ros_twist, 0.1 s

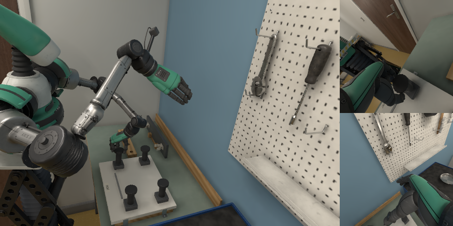R 535 -109 575, 34 66 -67, 82 -56 -13, 96, tips 15 -12 123, 21 106 124, 4 106 125, -13 107 122, -28 104 102. L 327 160 109, 0 -1 -100, 97 -23 0, 33, tips 14 -12 124, 14 -75 126, 6 -45 63, -10 -42 56, -22 -42 51. Base. Camera 384 -870 852, 17 88 -44, 98 -13 11

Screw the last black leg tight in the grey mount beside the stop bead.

right_twist: {linear: {x: 0.000, y: 0.000, z: 0.000}, angular: {x: 0.00, y: 0.00, z: 0.00}}
right_gripper: {position: 0.096}
right_thumb: {thumb_x: 0.000, thumb_y: 0.000, thumb_z: 0.000}
right_index: {index_x: 0.000, index_y: 0.000, index_z: 0.000}
right_middle: {middle_x: 0.000, middle_y: 0.000, middle_z: 0.000}
right_ring: {ring_x: 0.000, ring_y: 0.000, ring_z: 0.000}
right_little: {little_x: 0.000, little_y: 0.000, little_z: 0.000}
left_twist: {linear: {x: 0.000, y: 0.004, z: 0.008}, angular: {x: 0.01, y: 0.02, z: 1.45}}
left_gripper: {position: 0.035}
left_thumb: {thumb_x: 0.006, thumb_y: 0.022, thumb_z: 0.001}
left_index: {index_x: -0.003, index_y: -0.016, index_z: 0.002}
left_middle: {middle_x: 0.000, middle_y: 0.000, middle_z: 0.000}
left_ring: {ring_x: 0.000, ring_y: 0.000, ring_z: 0.000}
left_little: {little_x: 0.000, little_y: 0.000, little_z: 0.000}
cmd_vel: {linear: {x: 0.000, y: 0.000}, angular: {z: 0.00}}
